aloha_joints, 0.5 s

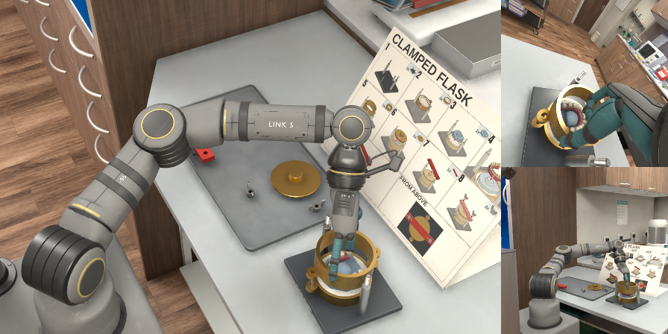R joints 146 -70 94 70 35 93 99, 507 -135 98, 10 -5 -99, -70 -71 -3, 56, tips 16 -2 104, 16 27 70, 0 107 101. Torso joints 529. Base. Camera 27 -698 1038, 32 62 -72, 89 -46 0
[2.540, -1.227, 1.636, 1.217, 0.603, 1.626, 1.731, 0.70, 0.016, -0.002, 0.104, 0.016, 0.027, 0.070, 0.000, 0.107, 0.101, 0.529, 0.000, 0.000, 0.000]

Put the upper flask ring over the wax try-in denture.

[2.497, -1.243, 1.626, 1.276, 0.607, 1.570, 1.743, 0.52, 0.015, 0.019, 0.104, 0.016, 0.027, 0.070, 0.002, 0.088, 0.107, 0.529, 0.000, 0.000, 0.000]
